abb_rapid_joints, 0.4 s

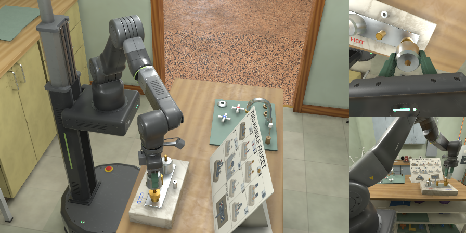R joints 50 52 54 0 75 107, 420 -537 163, 0 0 -100, 39 -92 0, 46. Torso joints 503. Base. Camera 710 -1483 1171, -18 77 -61, 98 22 0
MoveAbsJ [50.3,51.5,53.6,-0.2,74.6,106.6], vmax, fine, tool0;
g_MoveTo 46.4;
Set_torso [503.0];
Set_base [0.0,0.0,0.0];

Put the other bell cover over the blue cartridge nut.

MoveAbsJ [50.3,53.5,55.7,-0.1,70.5,106.7], vmax, fine, tool0;
g_MoveTo 36.4;
